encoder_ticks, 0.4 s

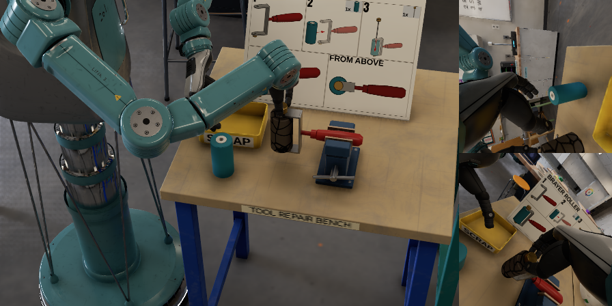R joints 58 37 -52 85 85 -73 -44, 510 -159 168, 1 0 -100, 21 98 0, 18, tips 17 31 123, 23 65 125, 6 63 124. L joints 68 10 -95 105 32 -40 -18, 378 -164 152, 63 -29 -72, 42 91 0, 66, tips 15 -7 125, 21 -87 126, 4 -88 125. Torso joints 398. Base. Camera 494 -1430 1245, -6 72 -69, 100 4 -5
2711,2467,1462,3011,3014,1215,1550,18,17,31,123,23,65,125,6,63,124,2826,2157,968,3237,2410,1595,1839,66,15,-7,125,21,-87,126,4,-88,125,398,0,0,2048

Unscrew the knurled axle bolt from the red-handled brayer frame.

2783,2374,1442,2809,3118,1043,1193,18,17,30,124,23,65,125,6,63,124,2826,2156,968,3237,2410,1594,1839,66,15,-6,125,21,-87,126,4,-88,125,398,0,0,2048
